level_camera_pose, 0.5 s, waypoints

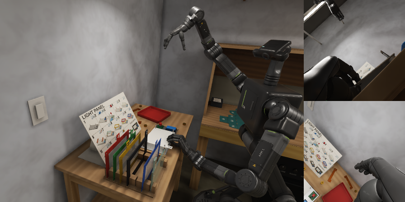R 148 82 1109, 0 100 0, -99 0 12, 96, tips 15 -12 123, 21 106 124, 4 106 125, -13 107 122, -28 104 102. L 148 623 911, -89 16 42, 4 96 -28, 0, tips 15 -41 123, 24 -53 125, 3 -51 124, -12 -48 119, -27 -49 109. Base. Camera 656, 2 37 93, 100 -6 0
R537520527500600500401500512096t500500500i500500500m500500500r500500500l500500500 L537656478411516542504596472000t500500500i500500500m500500500r500500500l500500500 B500500500

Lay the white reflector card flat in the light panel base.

L538657478411515543499593464000t502474488i495518491m500504498r501504498
